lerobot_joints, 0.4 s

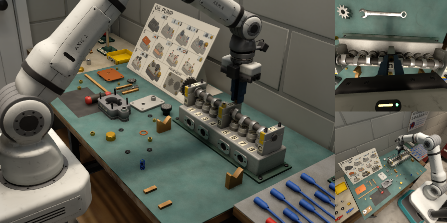R joints 7 38 85 0 57 165, 663 -68 151, 0 0 -100, 14 -99 0, 12. Torso joints 483. Base. Camera -135 -857 709, 50 72 -48, 83 -56 1
{"j1.pos": 6.5, "j2.pos": 38.0, "j3.pos": 85.1, "j4.pos": 0.2, "j5.pos": 56.9, "j6.pos": 165.3, "grip.pos": 11, "t1.pos": 482.5, "forward.pos": 0.0, "left.pos": 0.0, "turn_left.pos": 0.0}

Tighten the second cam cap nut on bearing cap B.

{"j1.pos": 6.5, "j2.pos": 38.0, "j3.pos": 85.0, "j4.pos": 0.2, "j5.pos": 56.9, "j6.pos": 165.5, "grip.pos": 25, "t1.pos": 482.5, "forward.pos": 0.1, "left.pos": 0.0, "turn_left.pos": 0.0}
